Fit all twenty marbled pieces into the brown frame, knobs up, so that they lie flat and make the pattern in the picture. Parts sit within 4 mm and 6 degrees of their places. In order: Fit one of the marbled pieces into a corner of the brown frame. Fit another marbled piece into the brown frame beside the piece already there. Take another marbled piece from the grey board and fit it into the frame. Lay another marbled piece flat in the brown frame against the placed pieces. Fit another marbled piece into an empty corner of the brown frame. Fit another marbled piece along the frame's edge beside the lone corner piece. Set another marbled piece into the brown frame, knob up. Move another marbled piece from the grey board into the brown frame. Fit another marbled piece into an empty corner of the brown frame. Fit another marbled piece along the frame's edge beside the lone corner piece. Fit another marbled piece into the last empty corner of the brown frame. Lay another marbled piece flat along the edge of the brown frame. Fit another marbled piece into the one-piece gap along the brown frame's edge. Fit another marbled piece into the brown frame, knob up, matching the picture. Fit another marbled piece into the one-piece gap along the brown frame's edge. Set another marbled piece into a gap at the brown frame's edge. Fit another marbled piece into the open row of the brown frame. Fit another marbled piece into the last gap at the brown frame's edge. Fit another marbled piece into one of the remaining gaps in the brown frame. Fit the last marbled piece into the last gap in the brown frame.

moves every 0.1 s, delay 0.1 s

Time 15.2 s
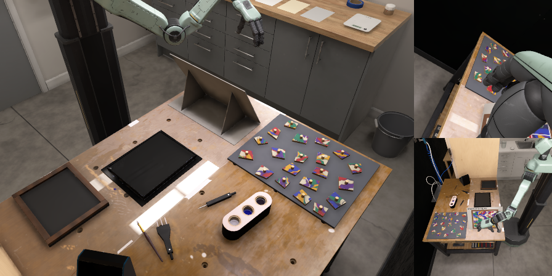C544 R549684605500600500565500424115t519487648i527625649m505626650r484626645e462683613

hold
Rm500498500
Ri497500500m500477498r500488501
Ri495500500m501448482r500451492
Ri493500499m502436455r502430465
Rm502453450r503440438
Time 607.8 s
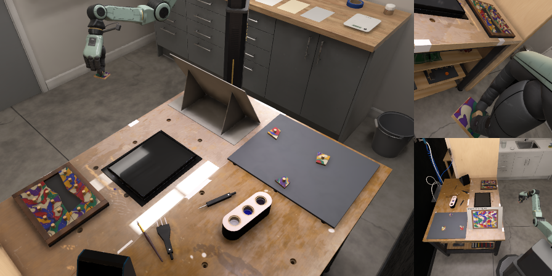C544 R373723589500600500487500401000t519542649i521570650m508552587r487549577e431685676

B554503550
B556503553
B559503553
B560503555
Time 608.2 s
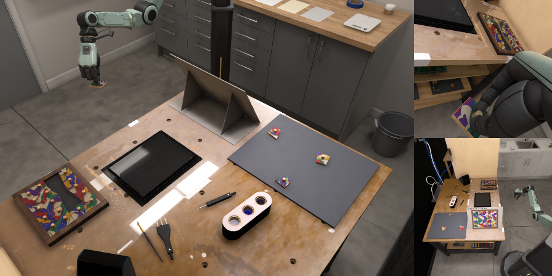C544 R373723570500600500503500400000t519542649i521570650m508552587r487549577e415685665

B561504557
B562504558
B564504557
B565504558
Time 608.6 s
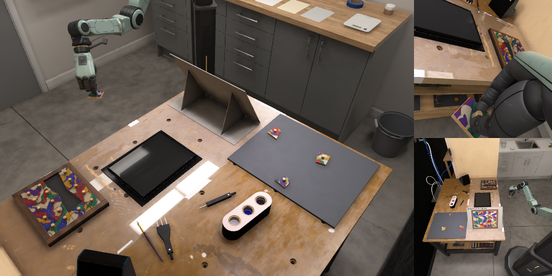C544 R376723549500600500522500402000t519542649i521570650m508552587r487549577e401685650

B565504559
B565504560
B566504560
B566504561
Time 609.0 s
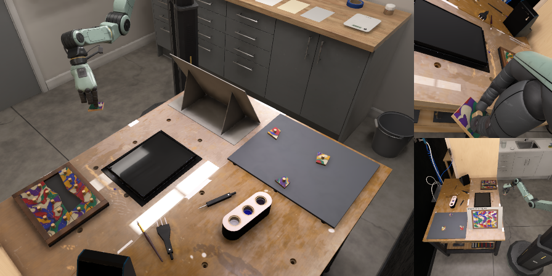C544 R383723527500600500540500408000t519542649i521570650m508552587r487549577e388685631

B566504561
B566504561
B565504560
R501500500 B565504559
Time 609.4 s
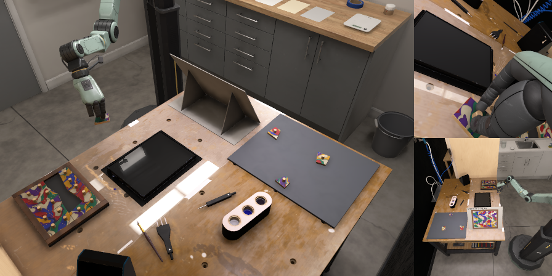C544 R395723507500600500557500418000t519542649i521570650m508552587r487549577e380685610

B564504558
B563504558
B562504557
B561504555
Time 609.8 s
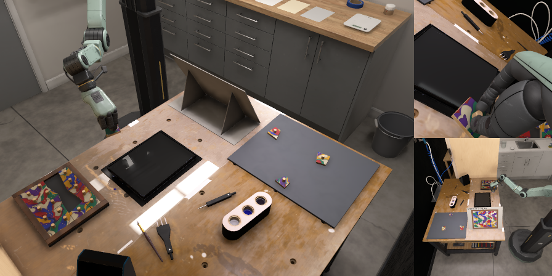C544 R410723491500600500571500430000t519542649i521570650m508552587r487549577e375685589

B559504554
B558504552
B556503549
B553503546
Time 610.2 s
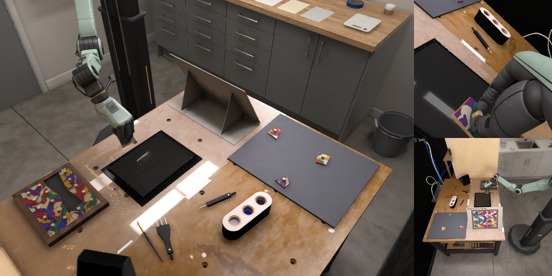C544 R426723478500600500582500443000t519542649i521570650m508552587r487549577e375685569

B551503546
B550503543
R500500500 B547502540
B544502537
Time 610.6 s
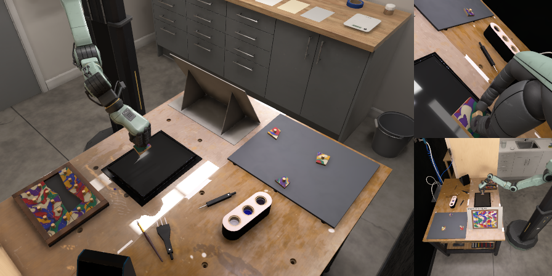C544 R442723470500600500590500456000t519542649i521570650m508552587r487549577e377685552

B541502535
B539501532
B536501529
B533501528
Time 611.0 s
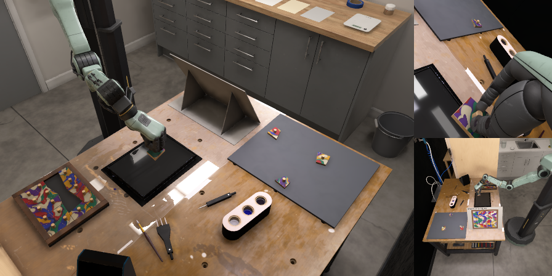C544 R455723464500600500594500467000t519542649i521570650m508552587r487549577e381685539

B530501525
B527501521
B524500519
R499499500 B520500515
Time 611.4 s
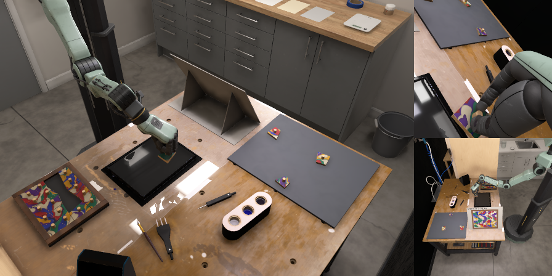C544 R465723461500600500597500476000t519542649i521570650m508552587r487549577e384685530

B517500514
B514500513
B510500510
B506500507
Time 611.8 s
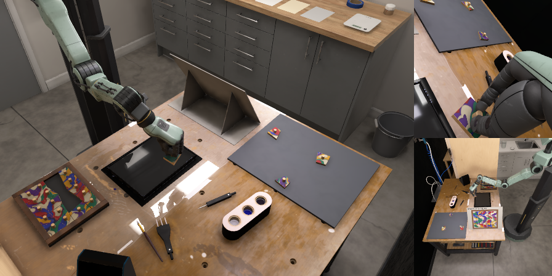C544 R469723459500600500598500479000t519542649i521570650m508552587r487549577e386685525

B503500505
hold
hold
hold
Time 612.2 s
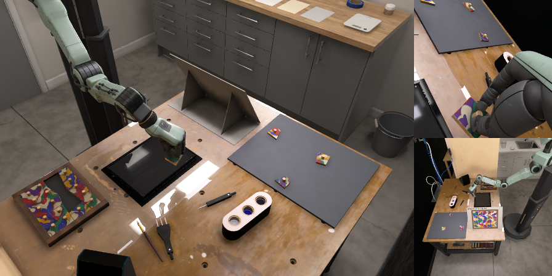C544 R470723459500600500598500480000t519542649i521570650m508552587r487549577e386685525

hold
hold
hold
R498500499
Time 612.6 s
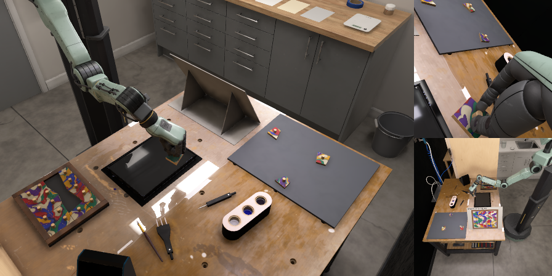C544 R470723459500600500598500480000t519542649i521570650m508552587r487549577e386685525

R489501492500501500500
R477501484500502500500
R462503476500502500500
R451504470500503500500
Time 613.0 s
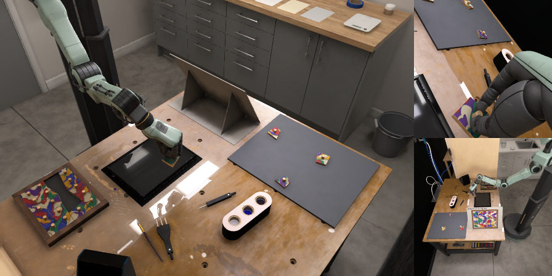C544 R463723455500600499598500479000t519542649i521570650m508552587r487549577e381687523

R446505469500504500500
R445506472501504500500
R445506474500503500500
R444506476500503501500
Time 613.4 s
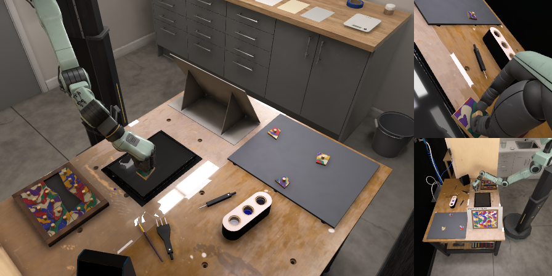C544 R439726441501600500596499473000t519542649i521570650m508552587r487549577e369690519

R443508478501504501500
R442508480500504500500
R441509483500503500500
R441511486500503501500
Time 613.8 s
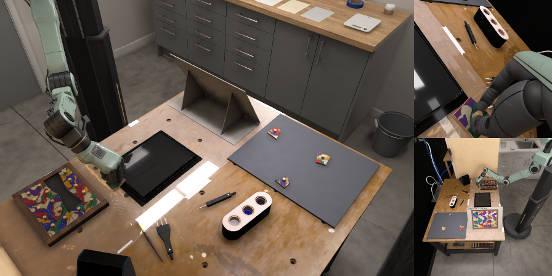C544 R413729432501600500595499468000t519542649i521570650m508552587r487549577e356693517

R441513488500504501500
R442515491500504501500
R449519494500503501500
R460523496500503501500
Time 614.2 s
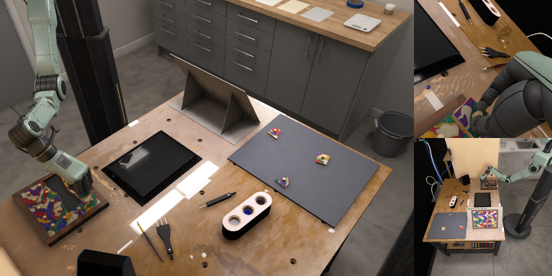C544 R387736427500600500593499463000t519542649i521570650m508552587r487549577e344696518

R478524498
R493522500
R500513500
R500504500
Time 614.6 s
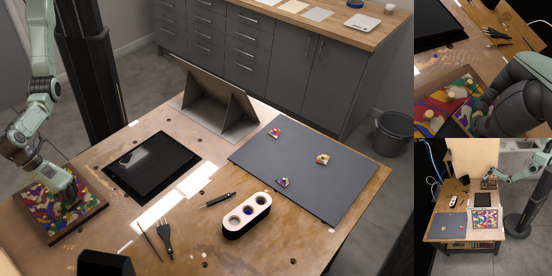C544 R378746426500600500592500461000t519542649i521570650m508552587r487549577e342697519

hold
hold
hold
hold
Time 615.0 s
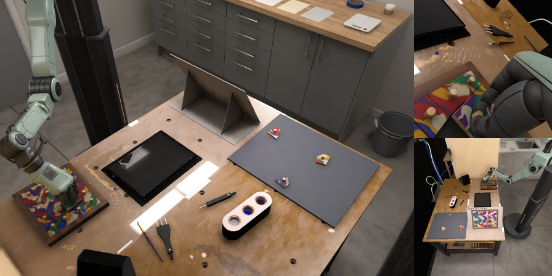C544 R378746426500600500592500461000t519542649i521570650m508552587r487549577e342697519

R501500499500500499500
hold
R500504500500499499500
R500508500
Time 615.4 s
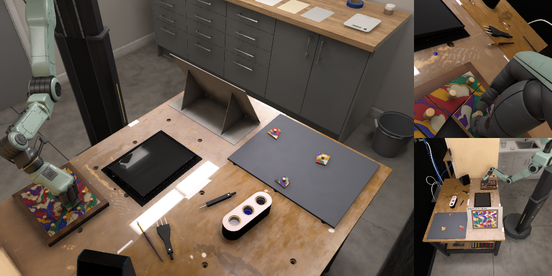C544 R379747426501600500592499462000t519542649i521570650m508552587r487549577e342697519

R500507499
R501504498
R501503499
R501502500
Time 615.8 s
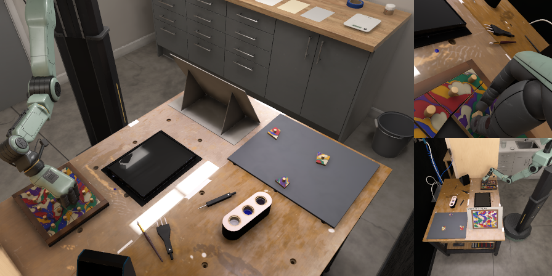C544 R379749426501600500592499462000t519541649i521569650m508552587r487549577e342696518

hold
hold
R501501500t500501500i500499500
Rt500501500i500501500
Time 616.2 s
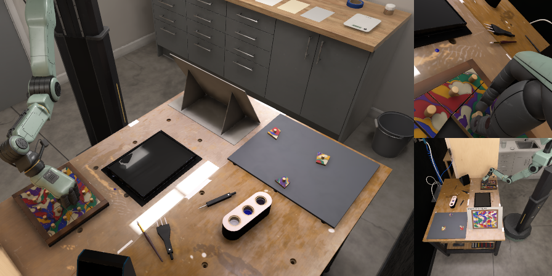C544 R379749426501600500592499462001t519541649i522569650m508552587r487549577e342696518

R500501500t500499500
hold
Rt500499500i499502500
Rt500499500
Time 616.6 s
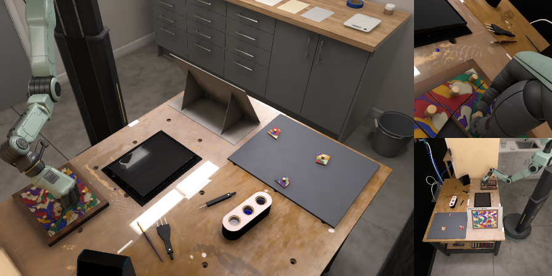C544 R379750426501600500592499462003t519539649i521570650m508552587r487549577e342696518

Rt500495500i499506500
R500498500t501491499i499509500m500500502r500500501
R500490500t501490499i499510500r500500502
R501480500t500495500m500500502
R509472502500499500500t500499500m500500501r500500502
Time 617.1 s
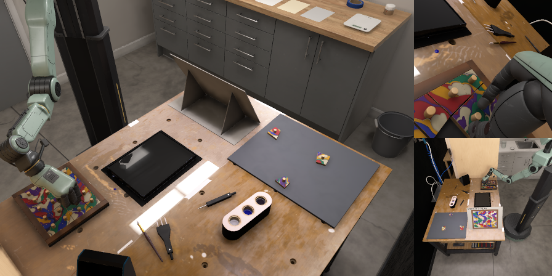C544 R379746426501600500592499462017t520530648i520580650m508552588r487549578e342696518

R520469504500498500500m500500501
R537472508501496500500
R552478513501495500500
R558482516500494500500
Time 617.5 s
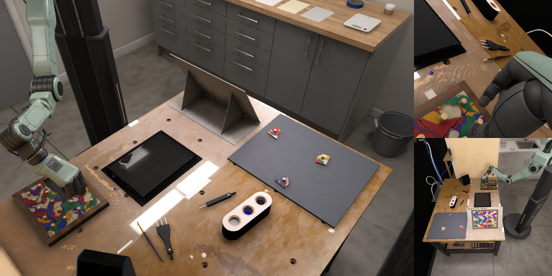C544 R391734428501600500594499466017t519530649i520581650m508552589r487549580e349695517

R558486519500494500500
R557488522500494500500
R557490525500494500500
R556491527500494500500
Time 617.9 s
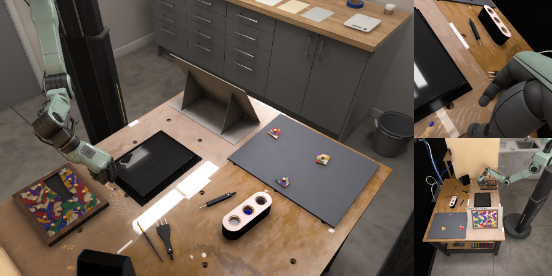C544 R418728437500600500597500475017t520531649i520581650m508552590r487549580e361693519

R555491528500494500500
R554492531500494499500
R552493534500494499500
R550494536500494500500
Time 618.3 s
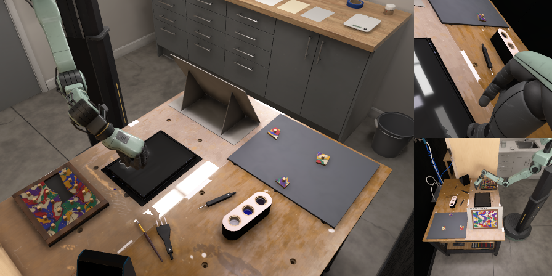C544 R442724451500600500599500484017t520531649i520581650m508552590r487549580e373692523

R548494536500495500500
R538496530500496499500
R526497522500497499500
R512498511501498500500
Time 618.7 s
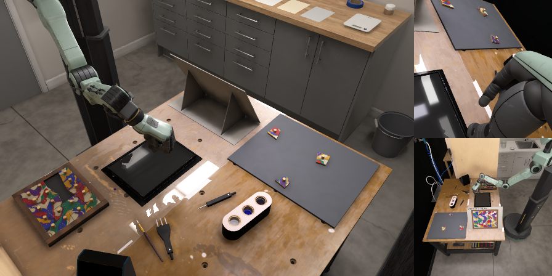C544 R461722465500600499600500491017t520531649i520582650m508552590r487549580e381691528

R503499503
hold
R499500500500500499500
hold
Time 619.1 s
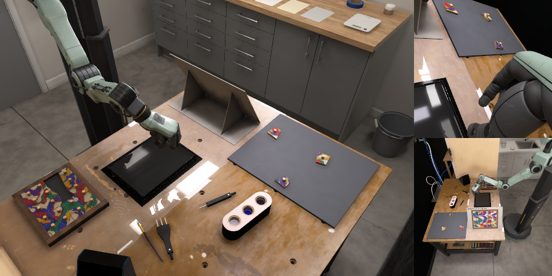C544 R463722467500600500600500492017t520531649i520582650m508552590r487549580e382691528

hold
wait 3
R499500500
hold
hold
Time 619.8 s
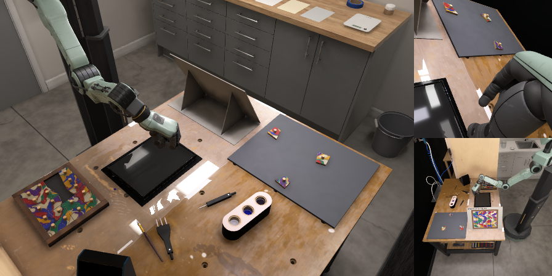C544 R463722467500600500600500492017t520531649i520582650m508552590r487549580e382691528

hold
B499500499
B497500497
B494500495
B491500492
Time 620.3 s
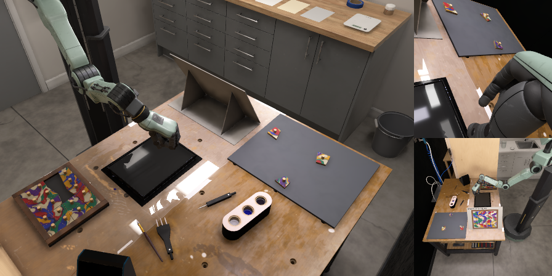C544 R462722467500600500600500492017t520531649i520582650m508552590r487549580e381691529

B488500489
B485500486
B482500484
B479500482
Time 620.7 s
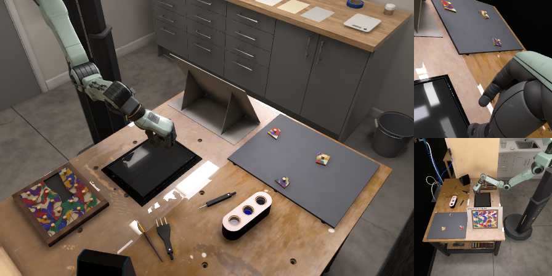C544 R458722469500600500599500487017t520531649i520582650m508552590r487549580e379691534

B476500479
R499500500 B473501476
B470501473
B467501472
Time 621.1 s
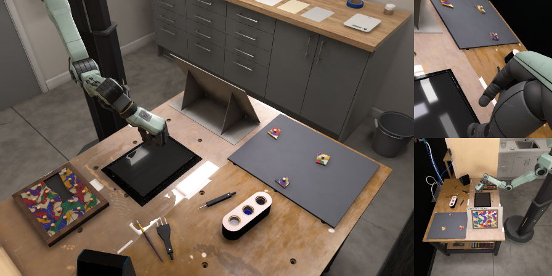C544 R449722472500600500598500480017t520531649i520582650m508552590r487549580e376691543

B465501470
B462501467
R500499500 B459501465
B457502462
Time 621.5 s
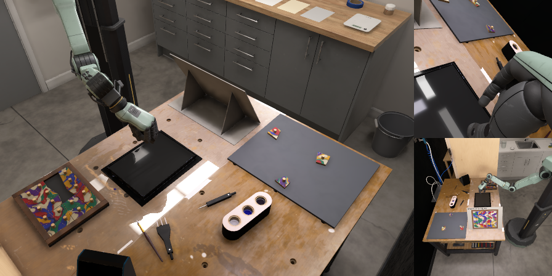C544 R440722478500600500595500470017t520531649i520582650m508552590r487549580e374691556

B455502460
B453502460
B451502458
B448502455
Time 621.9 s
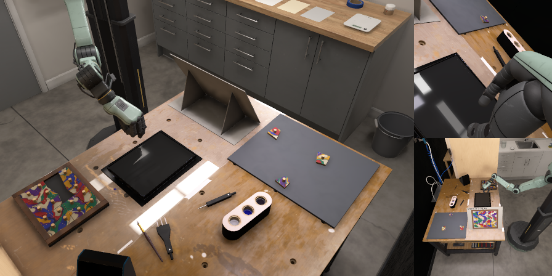C544 R427722486500600500591500458017t520531649i520582650m508552590r487549580e372691572

B446502453
B445503451
B443503450
B441503450
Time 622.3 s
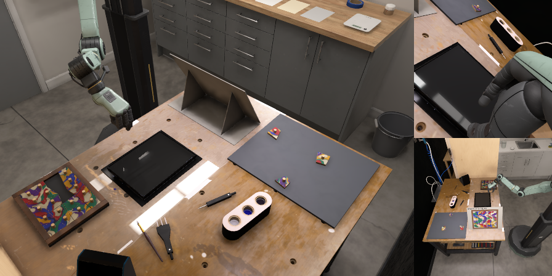C544 R414722499500600500583500444017t520531649i520582650m508552590r487549580e373691592

B440503449
B439503447
R500500500 B438503446
B437504444
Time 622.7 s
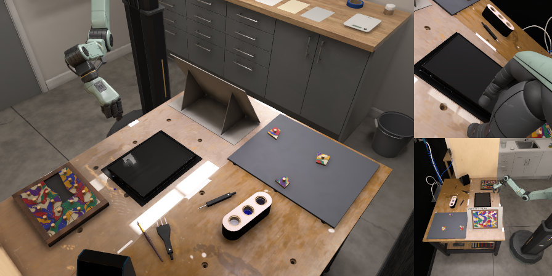C544 R403722514500600500573500431017t520531649i520582650m508552590r487549580e378691613

B436504444
B435504445
B434504444
B434504443
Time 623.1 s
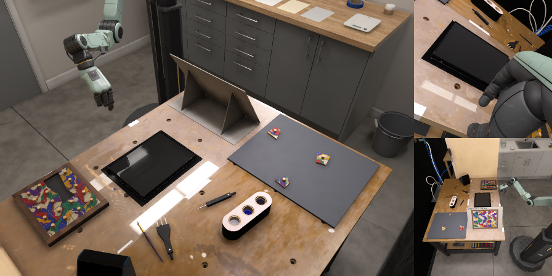C544 R393722533500600500559500419017t520531649i520582650m508552590r487549580e387691634

B434504444
B433504443
B433504443
B434504443
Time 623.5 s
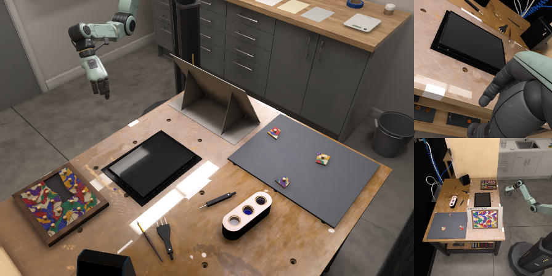C544 R387722553500600500543500410017t520531649i520582650m508552590r487549580e400691654

B434504443
B434504443
B435504444
B436504445
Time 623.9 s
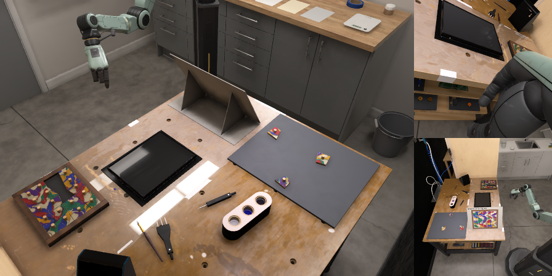C544 R385722574500600500526500403017t520531649i520582650m508552590r487549580e416691671

B437504447
B438504448
B438503449
B440503451
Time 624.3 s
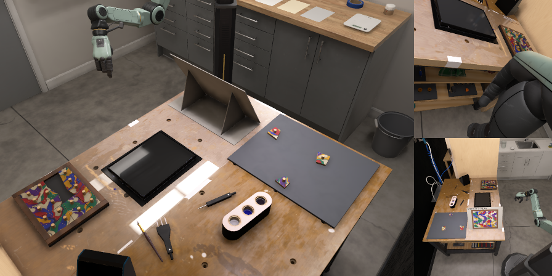C544 R387722594500600500509500400017t520531649i520582650m508552590r487549580e434691684

B441503450
B443503452
B445503454
B446502456
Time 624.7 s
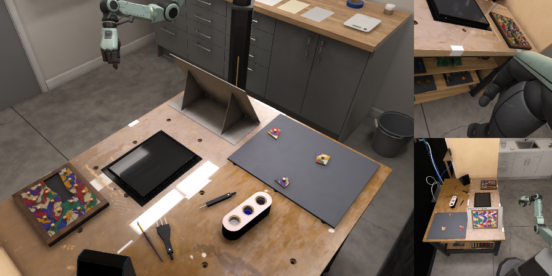C544 R391722612500600500493500400017t520531649i520582650m508552590r487549580e452691694

B448502458
R501500499 B450502458
B452502460
B454502463
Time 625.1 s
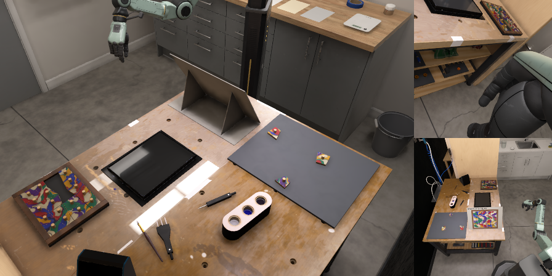C544 R398722627500600500479500402017t520531649i520582650m508552590r487549580e469691699

B457502464
B459501467
B461501470
B464501470
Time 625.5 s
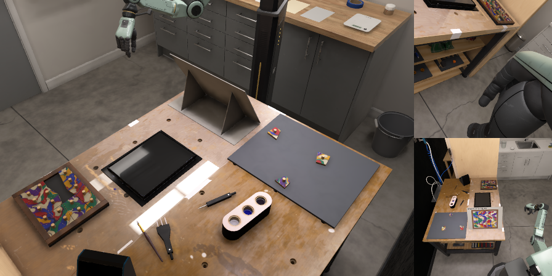C544 R405722638500600500468500405017t520531649i520582650m508552590r487549580e484691702

R500500500 B467501472
B469501475
B472501478
B475500480
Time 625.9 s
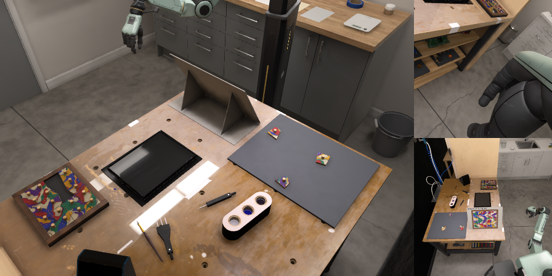C544 R410722646500600500460500408017t520531649i520582650m508552590r487549580e495691703

B478500483
R500500499 B480500484
B483500486
B487500488
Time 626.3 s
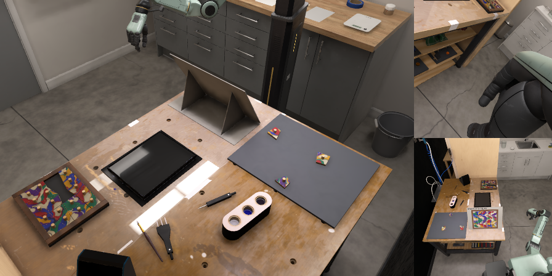C544 R415722650500600500455500411017t520531649i520582650m508552590r487549580e502691702

B490500490
B493500492
B496500494
hold
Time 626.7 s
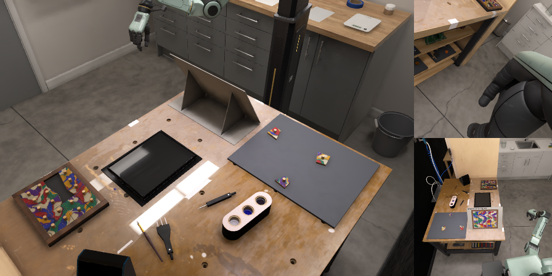C544 R417722651500600500454500411017t520531649i520582650m508552590r487549580e505691702

hold
hold
hold
hold
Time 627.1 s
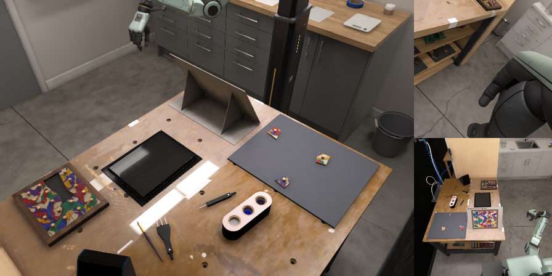C544 R416722652500600500453500412017t520531649i520582650m508552590r487549580e505691702

hold
R500489493500499500500
R500479483
R500474466500497500500
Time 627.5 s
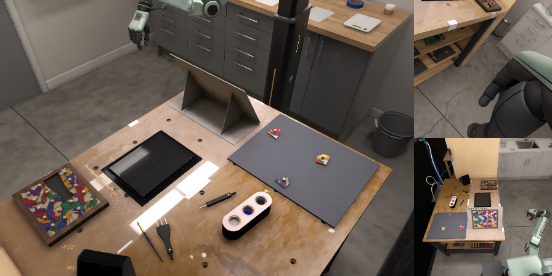C544 R416717648500600500454500411017t520531649i520582650m508552590r487549580e503689700

R502475451500495500500
R504478443500495500500
R508482441500495500500
R512485442500495501500
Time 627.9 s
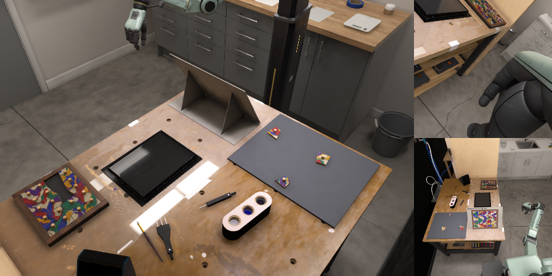C544 R418707624501600500461500408017t520531649i520582650m508552590r487549580e499678687

R515486443500494501500
R518488443499494500500
R521489443499495500500
R524490445499495501500
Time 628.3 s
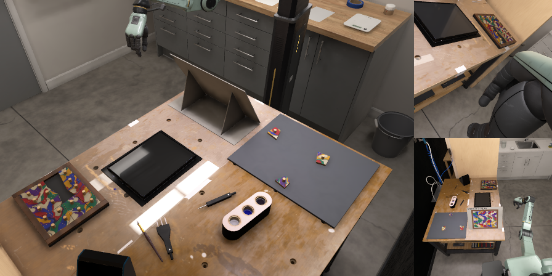C544 R426702599501600501469501405017t520531649i520582650m508552590r487549580e500669673

R527490447499495501500
R530491448499495500500
R533492449499495500500
R536492451499495501500
